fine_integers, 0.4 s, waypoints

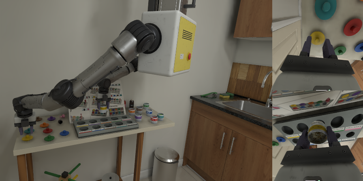R 437 -9 115, 0 0 -100, -50 -86 0, 51. L 590 427 51, 15 -8 -98, -50 -87 0, 36. Base. Camera -346 858 537, 50 -83 -24, -84 -53 8
43704,-870,11539,30321,-8180,-54,5125,59007,42737,5124,29827,-7991,2609,3615,0,0,0

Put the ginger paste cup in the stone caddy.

48602,12482,10052,30366,-8050,-65,4747,58985,42747,5131,29824,-7988,2606,3615,4,6,1
